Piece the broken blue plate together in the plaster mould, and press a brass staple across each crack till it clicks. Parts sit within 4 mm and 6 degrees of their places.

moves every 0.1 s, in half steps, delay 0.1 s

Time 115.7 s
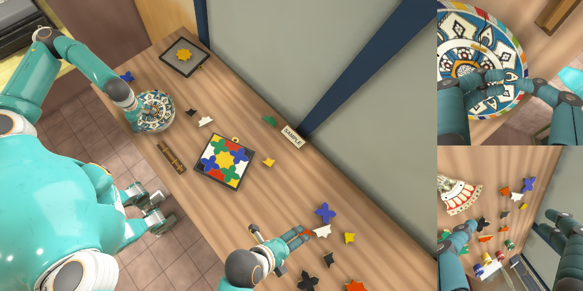C571 R546658232564576507557446562096t500441645i512558646m488551646e475601162 L419686344500600500475500403013t500516630i512485630m488486630e359626390

L528504465498464500500
L528504465498464500500
L528504465500464500500
L526504463500464500500
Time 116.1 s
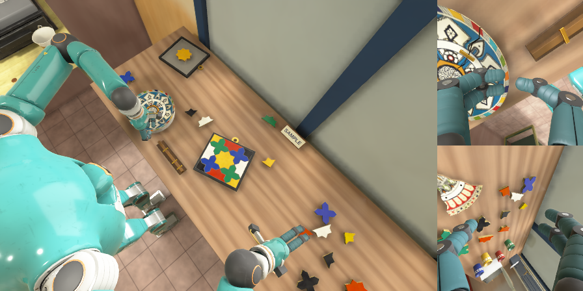C571 R546658232564576507557446562096t500441645i512558646m488551646e475601162 L425687336500600500507500400013t500516630i512485630m488486630e372630386

L526504463500462500500
L528506465500462500500
L528506465500464500500e543504482
L526504465498464500500
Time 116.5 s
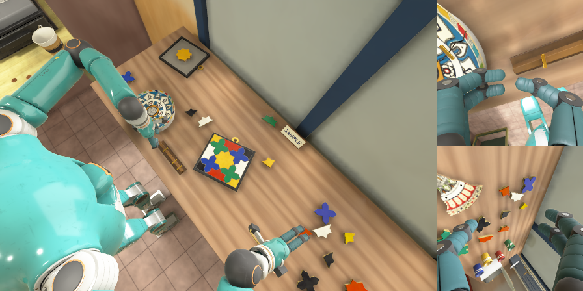C571 R546659232564576507557446562096t500441645i512558646m488551646e475601162 L431688328500600500535500406013t500516630i512485630m488486630e382631382

L526504465498464500500
L527508467500464500500
L525512469500466500500
L515520479500478500500
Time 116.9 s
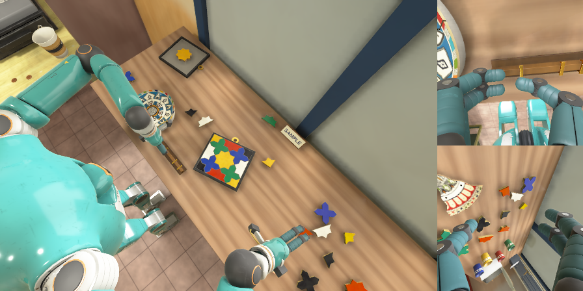C571 R546658232564576507557446562096t500441645i512558646m488551646e475601162 L437690320500600500559500419013t500516630i512485630m488486630e391634377

L506524490500492500500
L500516498
L500506500
hold
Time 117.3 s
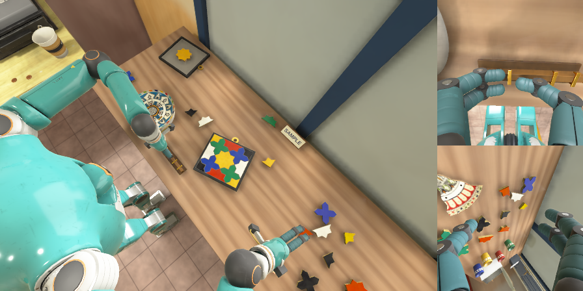C571 R546659232564576507557446562096t500441645i512558646m488551646e475601162 L439693318500600500564500424013t500516630i512485630m488486630e392636376

hold
L498504500500498500500
L498508500500496500500
L500510500500496500500
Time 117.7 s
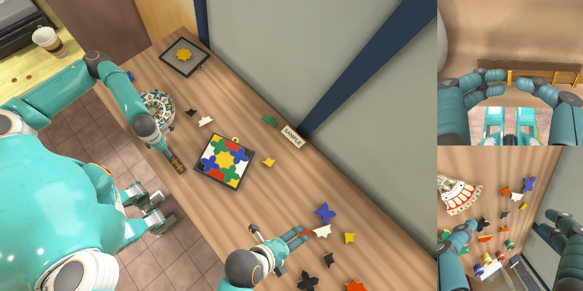C571 R546659232564576507557446562096t500441645i512558646m488551646e475601162 L439694318500600500565500424013t500516630i512485630m488486630e392636376

L500510498
hold
L498504500
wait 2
Lt500495501i500505500m500504500
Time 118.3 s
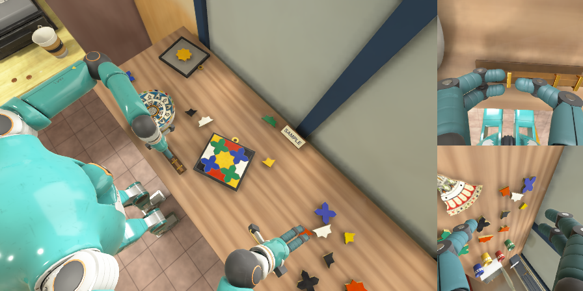C571 R546659232564576507557446562096t500441645i512558646m488551646e475601162 L439695318500600500566500425013t500515629i512485630m488486630e392637376

hold
L498504502m500504500
Lt500497501i500505500m500505500
Li500505500
